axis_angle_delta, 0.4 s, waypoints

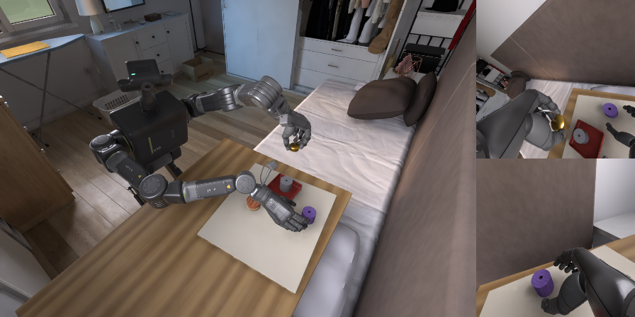R 790 111 66, 34 66 -67, 91 -42 5, 68, tips 15 5 125, 21 88 125, 4 88 125, -13 88 122, -27 88 109. L 691 186 268, 0 0 -100, -53 -85 1, 26, tips 16 -25 124, 21 -66 125, 4 -66 125, -12 -61 122, -28 -63 109. Base. Camera 995 -365 779, -53 51 -68, 72 70 -4

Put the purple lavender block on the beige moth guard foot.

right position: 2.1 3.5 -2.1; rotation: -0.07 -0.42 0.91 0.7; gripper: 6.8; thumb: 0.0 0.0 0.0; index: 0.0 0.0 0.0; middle: 0.0 0.0 0.0; ring: 0.0 0.0 0.0; little: 0.0 0.0 0.0
left position: 1.6 3.9 0.0; rotation: 0.05 -0.05 -1.00 5.2; gripper: 1.1; thumb: 0.2 -1.8 -0.5; index: -0.1 1.2 -0.4; middle: 0.0 0.5 -0.2; ring: 0.0 0.0 0.0; little: 0.0 0.0 0.0
base: 0.0 0.0 0.0
